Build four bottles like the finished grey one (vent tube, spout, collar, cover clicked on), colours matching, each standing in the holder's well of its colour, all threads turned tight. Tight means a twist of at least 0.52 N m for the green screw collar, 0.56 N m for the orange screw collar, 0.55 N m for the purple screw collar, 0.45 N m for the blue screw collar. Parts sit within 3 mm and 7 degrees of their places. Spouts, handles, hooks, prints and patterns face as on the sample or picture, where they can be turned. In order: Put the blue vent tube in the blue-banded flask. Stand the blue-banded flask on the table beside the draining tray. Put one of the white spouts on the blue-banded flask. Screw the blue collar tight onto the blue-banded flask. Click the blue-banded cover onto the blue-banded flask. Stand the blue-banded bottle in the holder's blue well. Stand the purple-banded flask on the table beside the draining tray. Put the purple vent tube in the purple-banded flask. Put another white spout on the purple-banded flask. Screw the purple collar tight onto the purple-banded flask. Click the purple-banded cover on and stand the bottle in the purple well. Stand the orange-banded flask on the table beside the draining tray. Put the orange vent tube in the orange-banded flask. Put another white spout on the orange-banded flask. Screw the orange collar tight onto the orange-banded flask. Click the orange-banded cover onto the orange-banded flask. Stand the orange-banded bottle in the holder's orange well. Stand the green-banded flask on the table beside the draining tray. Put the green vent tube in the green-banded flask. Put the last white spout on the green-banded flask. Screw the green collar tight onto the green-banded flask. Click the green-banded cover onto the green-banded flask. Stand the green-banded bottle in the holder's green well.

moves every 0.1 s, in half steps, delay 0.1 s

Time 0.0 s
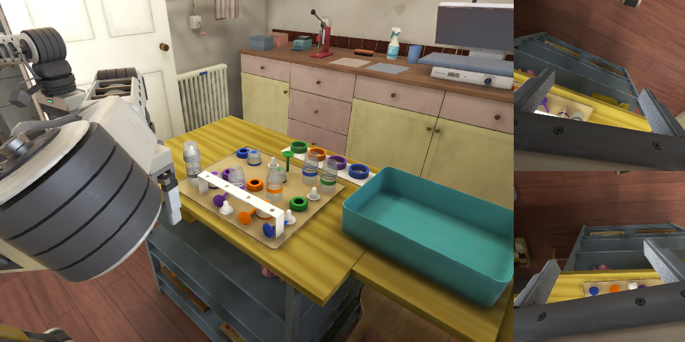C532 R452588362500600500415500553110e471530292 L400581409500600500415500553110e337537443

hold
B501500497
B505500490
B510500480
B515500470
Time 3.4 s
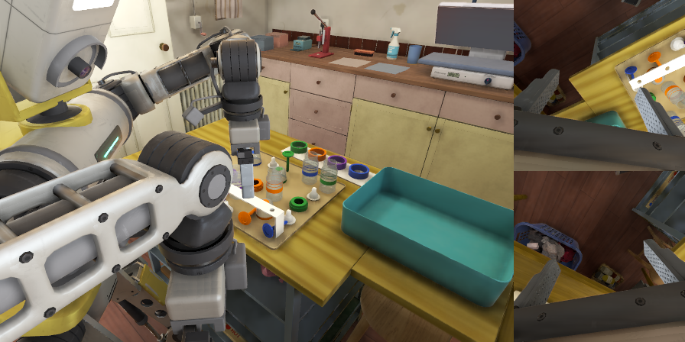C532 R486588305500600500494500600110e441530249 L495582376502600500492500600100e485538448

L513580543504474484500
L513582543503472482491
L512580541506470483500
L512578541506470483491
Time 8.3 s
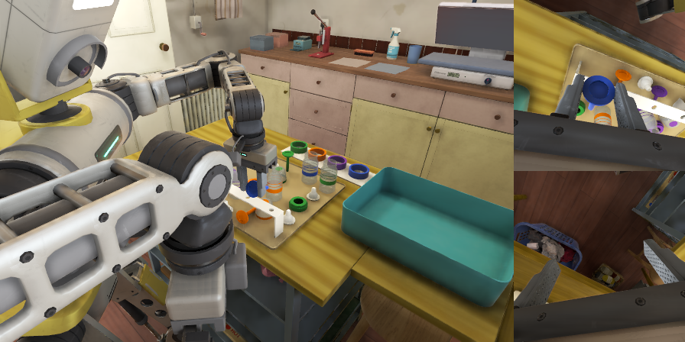C532 R486588305500600500494500600110e441530249 L498608405502600502415500553039e477554471

L537482560473474513500
L536486558473474513500
L537488557474476511500
L537490557473476509500
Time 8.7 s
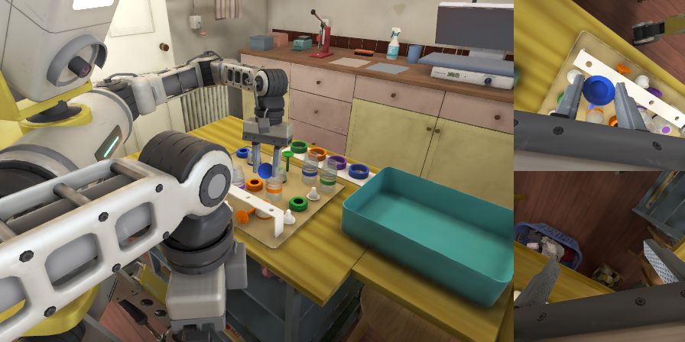C532 R486588305500600500494500600110e441530249 L506604418493598481407500536039e466557483

L539490556473474509500
L539490556472474507500
L539488556471476505500
L540488558470476504500
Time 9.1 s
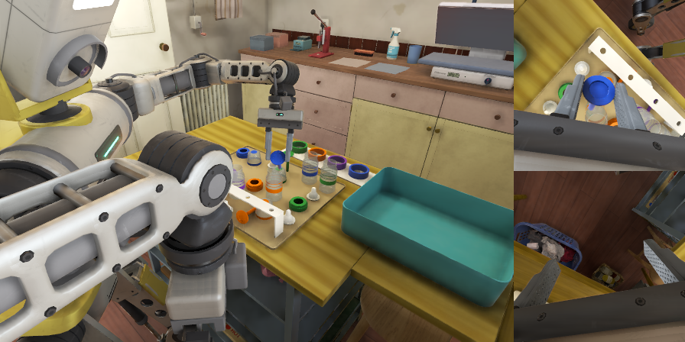C532 R486588305500600500494500600110e441530249 L514602430493591460402500518039e458560489

L543488558471474503500e477504513
L545488562470474501500
L546488564470474501500
L547488565469474499500
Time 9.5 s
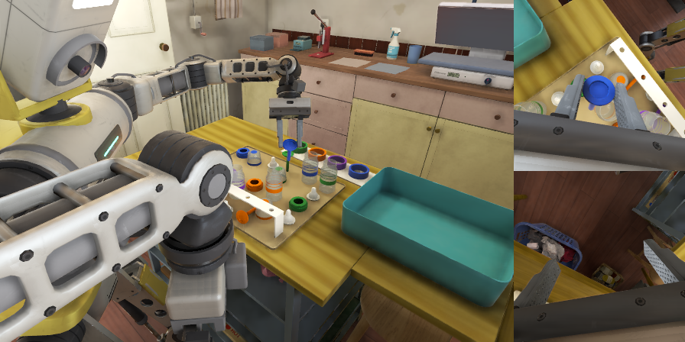C532 R486588305500600500494500600110e441530249 L523599443501580440400500499039e453562492

L551488568470476496500
L554492573472476495500
L557496578472476495500
L554504577474476494500
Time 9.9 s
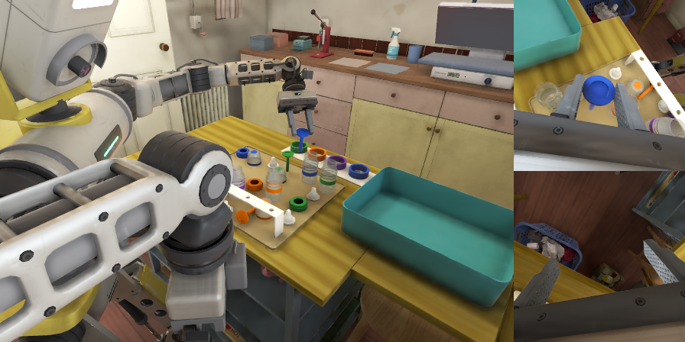C532 R486588305500600500494500600110e441530249 L533597456513566426401500483039e454565491

L549516569478480494500
L533522546485486495500
L517526522494492497500
L505516509497496499500
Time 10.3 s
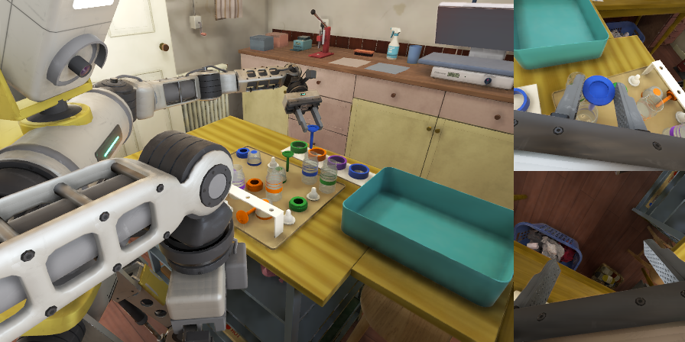C532 R486588305500600500494500600110e441530249 L543600471527552419405500469039e462569485

L501506502
hold
hold
L500514500
